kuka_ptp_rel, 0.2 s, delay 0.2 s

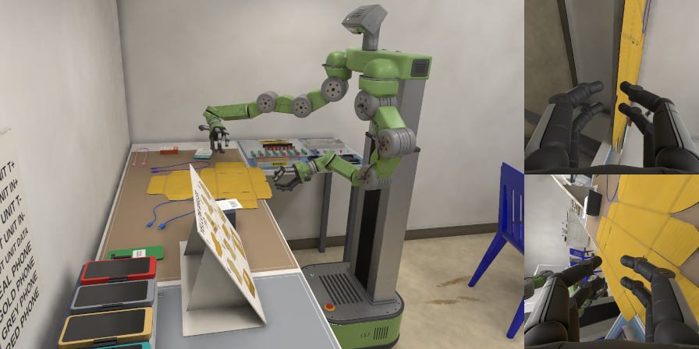R joints 29 57 23 1 122 -155 114, 592 -266 915, -8 90 -42, 32 -38 -87, 26, tips 18 -21 147, 18 21 147, -18 21 147, -18 -22 147. L joints -78 -50 65 75 -41 -91 -67, 367 -63 809, 93 -4 -37, 37 1 93, 22, tips 18 19 147, 18 -19 146, -18 -19 147, -18 19 146. Torso joints 613. Base. Camera 780 1527 1464, -20 -91 -35, -98 20 3

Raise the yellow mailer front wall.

R: PTP_REL {A1 -0.01, A2 -0.05, A3 -0.02, A4 0.13, A5 0.11, A6 -0.09, A7 0.15}
R: GRIP(25.3)
L: PTP_REL {A1 0.04, A2 0.04, A3 -0.04, A4 -0.07, A5 -0.04, A6 0.08, A7 0.02}
L: GRIP(22.2)
